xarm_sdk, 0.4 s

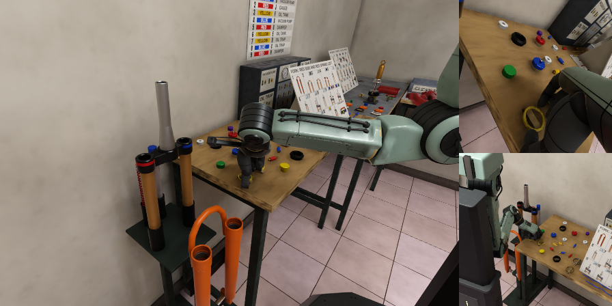R 496 -26 209, 0 -3 -100, 28 -96 3, 28, tips 22 24 129, 22 89 131, 8 53 90, -13 48 79. Base. Camera 300 551 622, 35 -80 -48, -91 -42 3
arm.set_servo_cartesian([495.9, -26.0, 208.8, 178.1, 0.3, 16.2])
arm.set_gripper_position(207)
arm.move_thumb(21.9, 23.7, 129.0)
arm.move_index(22.2, 89.2, 130.6)
arm.move_middle(7.9, 52.6, 89.6)
arm.move_ring(-13.5, 48.4, 79.4)
base.move(0.0, 0.0, 0.0)

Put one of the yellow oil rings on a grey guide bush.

arm.set_gripper_position(135)
arm.move_thumb(21.7, 29.4, 129.2)
arm.move_index(22.2, 81.0, 130.7)
arm.move_middle(7.9, 52.6, 89.7)
arm.move_ring(-13.4, 48.4, 79.3)
